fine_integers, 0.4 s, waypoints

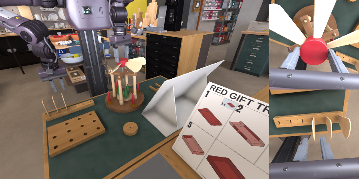R 317 -305 159, -17 1 -99, 0 -100 -1, 26. L 406 27 278, 0 0 -100, 31 -95 0, 63. Base. Camera 1029 -287 483, -73 46 -50, 54 84 -3
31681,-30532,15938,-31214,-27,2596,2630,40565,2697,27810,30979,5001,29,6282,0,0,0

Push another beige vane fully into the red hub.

31573,-30700,14738,-31301,-4,2628,2630,40604,2728,27811,30824,5946,14,5317,16,-10,-3
